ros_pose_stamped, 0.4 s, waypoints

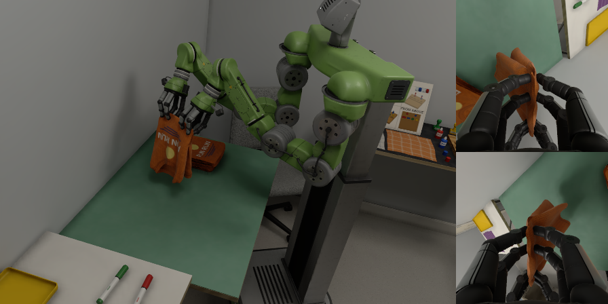R 558 -179 323, 33 41 -85, -71 -48 -51, 2, tips 18 -10 145, 18 8 144, -18 8 144, -18 -10 145. L 492 -77 323, 50 16 -85, 72 48 51, 4, tips 19 12 145, 18 -8 143, -18 -8 144, -18 10 145. Base. Camera 657 1083 1001, -23 -81 -54, -97 20 10
right_pose: {position: {x: 0.5584, y: -0.1787, z: 0.3231}, orientation: {x: -0.858, y: 0.434, z: -0.060, w: 0.268}}
right_gripper: {position: 0.0018}
right_thumb: {thumb_x: 0.0176, thumb_y: -0.0100, thumb_z: 0.1448}
right_index: {index_x: 0.0184, index_y: 0.0078, index_z: 0.1436}
right_middle: {middle_x: -0.0184, middle_y: 0.0083, middle_z: 0.1442}
right_ring: {ring_x: -0.0184, ring_y: -0.0105, ring_z: 0.1449}
left_pose: {position: {x: 0.4921, y: -0.0769, z: 0.3226}, orientation: {x: 0.471, y: 0.839, z: 0.200, w: 0.185}}
left_gripper: {position: 0.0037}
left_thumb: {thumb_x: 0.0189, thumb_y: 0.0117, thumb_z: 0.1453}
left_index: {index_x: 0.0184, index_y: -0.0079, index_z: 0.1433}
left_middle: {middle_x: -0.0184, middle_y: -0.0080, middle_z: 0.1436}
left_ring: {ring_x: -0.0184, ring_y: 0.0102, ring_z: 0.1452}
base: {forward: 0.0000, left: 0.0000, turn_left: 0.000}

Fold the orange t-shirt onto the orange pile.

right_pose: {position: {x: 0.5486, y: -0.2227, z: 0.3308}, orientation: {x: -0.820, y: 0.493, z: -0.089, w: 0.277}}
right_gripper: {position: 0.0000}
right_thumb: {thumb_x: 0.0188, thumb_y: 0.0170, thumb_z: 0.1286}
right_index: {index_x: 0.0184, index_y: -0.0285, index_z: 0.1181}
right_middle: {middle_x: -0.0184, middle_y: -0.0290, middle_z: 0.1184}
right_ring: {ring_x: -0.0184, ring_y: 0.0278, ring_z: 0.1185}
left_pose: {position: {x: 0.4969, y: -0.1125, z: 0.3306}, orientation: {x: 0.528, y: 0.798, z: 0.200, w: 0.210}}
left_gripper: {position: 0.0000}
left_thumb: {thumb_x: 0.0182, thumb_y: -0.0162, thumb_z: 0.1289}
left_index: {index_x: 0.0184, index_y: 0.0273, index_z: 0.1192}
left_middle: {middle_x: -0.0184, middle_y: 0.0276, middle_z: 0.1182}
left_ring: {ring_x: -0.0184, ring_y: -0.0285, ring_z: 0.1176}
base: {forward: 0.0000, left: 0.0002, turn_left: 0.000}
